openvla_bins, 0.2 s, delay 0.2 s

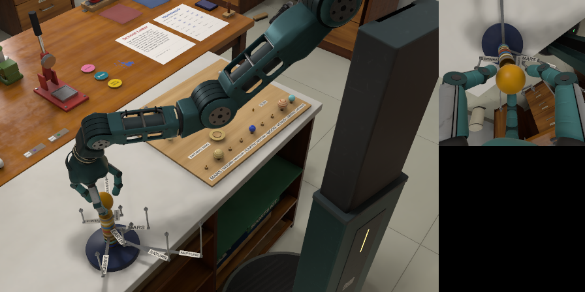R -294 135 1236, 15 75 65, 94 8 -32, 57, tips 0 -37 152, 32 18 152, -32 18 152. Base. Camera 1167, 2 -73 -69

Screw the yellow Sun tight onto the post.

128 128 128 129 122 118 101 128 128 128 128 128 128 128 128 128 128 128 128
